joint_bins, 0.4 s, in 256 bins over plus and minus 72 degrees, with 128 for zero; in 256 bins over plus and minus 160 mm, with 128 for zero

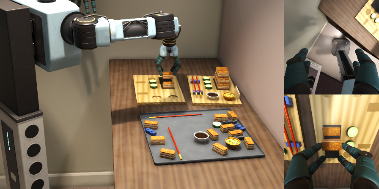R joints 93 27 -108 74 98 -70 -99, 566 -134 78, 5 7 -100, -81 59 0, 44, tips 19 -30 131, 19 31 131, -19 23 130, -19 -24 130. L joints 148 59 -117 122 -54 97 -32, 349 219 335, 0 0 -100, 0 -100 0, 112, tips 19 66 131, 19 -66 131, -19 -66 131, -19 66 131. Torso joints 733. Base. Camera -676 -1403 789, 59 69 -43, 76 -65 2

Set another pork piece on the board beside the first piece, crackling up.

123 126 127 125 126 132 125 66 128 128 128 128 127 128 128 126 128 128 130 128 128 128 128 128 128 128 128 255 128 128 128 128 128 128 128 128 128 128 128 128 128 128 128 128
